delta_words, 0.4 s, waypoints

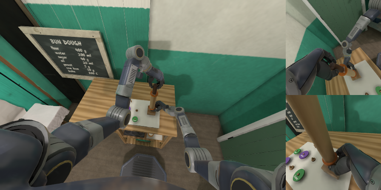R 81 766 414, -74 67 -3, -4 0 100, 11, tips 15 30 124, 15 65 125, 6 45 63, -10 43 56, -22 42 51. L 76 481 411, 0 100 0, -100 0 6, 21, tips 16 -29 124, 21 -64 125, 4 -65 125, -12 -60 122, -28 -61 109. Base. Head 8 54. Camera 840, 0 81 59, 100 0 0

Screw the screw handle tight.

R right 0 tipaway 0 close 11t504536483i508463480m500499501r500499500l500500500 L left 3 cw 37 close 15t499495498i500503499m500501499 B500500500
